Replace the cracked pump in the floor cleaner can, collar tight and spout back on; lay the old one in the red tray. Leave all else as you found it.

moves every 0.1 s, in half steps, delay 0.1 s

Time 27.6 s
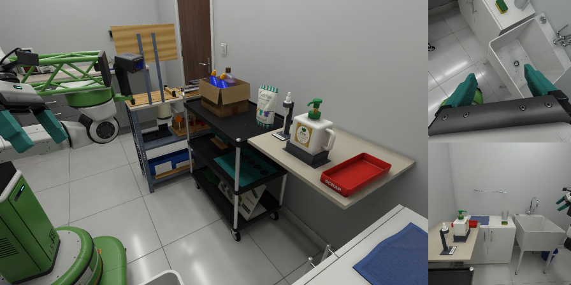C530 R413555346551581472506464407094e332572364

hold
B502500499
B508500498
B515499496
B523498494
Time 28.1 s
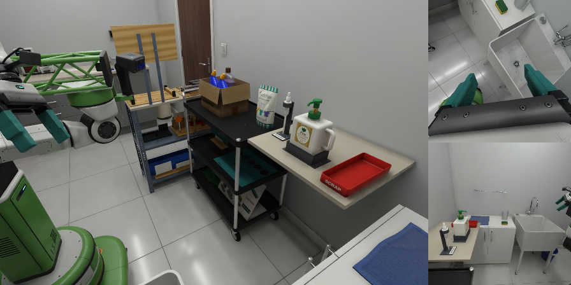C530 R416555347551581471505464407094e335572365

B529498492
B535498491
B539498490
B543497489
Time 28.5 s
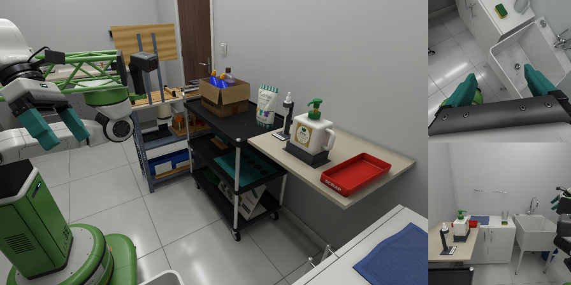C530 R429555348550581470503464407094e348572368

B546497488
B547497487
B546497487
B545497488
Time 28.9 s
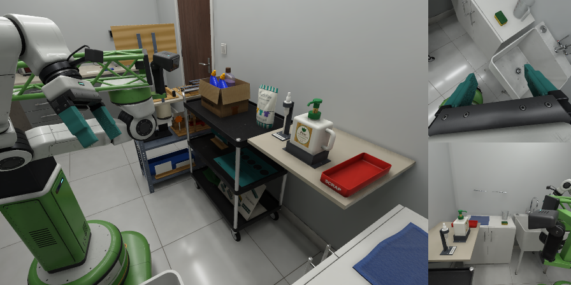C530 R446555349548581468499464407094e366572372

B543497489
B539497490
B533498491
B527498492
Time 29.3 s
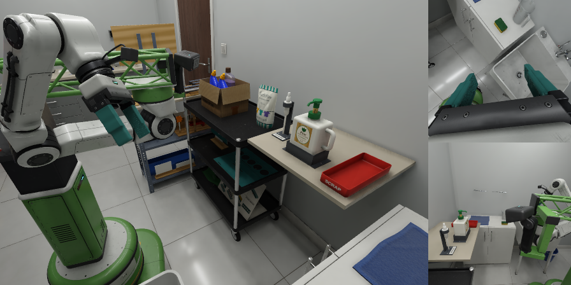C530 R461555350547581467496464407094e382572375

B521499494
B514499496
B507500499
hold
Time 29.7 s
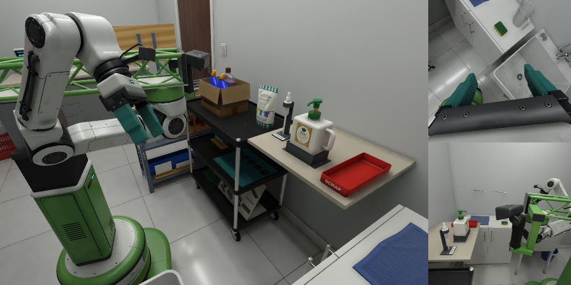C530 R467555350547581466495464407094e388572377

hold
hold
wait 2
E503512
E508532
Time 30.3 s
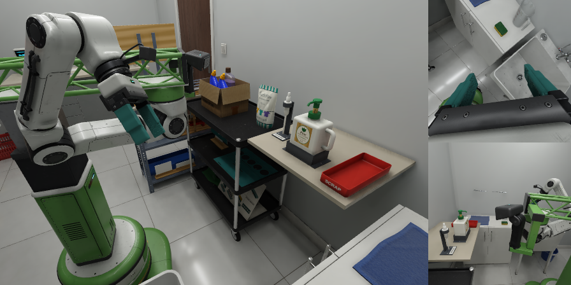C530 R467555350547581466495464407094e388572377

E512548
E511545
hold
hold
